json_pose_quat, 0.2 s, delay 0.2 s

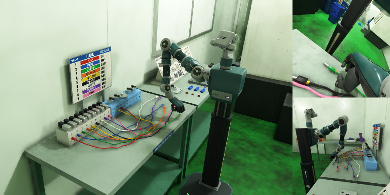R 22 -314 40, -9 -3 -100, -11 99 -2, 12, tips 18 28 106, 18 66 107, 6 43 74, -10 40 66, -21 39 59. Base. Camera 1697 375 979, -79 -46 -42, -52 85 4
{"arm": {"position": [0.022, -0.314, 0.040], "rotation": [0.045, 0.054, -0.997, 0.013], "gripper": 0.012, "thumb": [0.018, 0.028, 0.106], "index": [0.018, 0.066, 0.107], "middle": [0.006, 0.043, 0.074], "ring": [-0.010, 0.040, 0.066], "little": [-0.021, 0.039, 0.059]}, "base": [0.000, 0.000, 0.000]}

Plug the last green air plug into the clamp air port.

{"arm": {"position": [0.010, -0.312, 0.021], "rotation": [0.041, 0.011, -0.999, 0.008], "thumb": [0.017, 0.028, 0.107], "index": [0.018, 0.067, 0.108], "middle": [0.006, 0.044, 0.073]}}
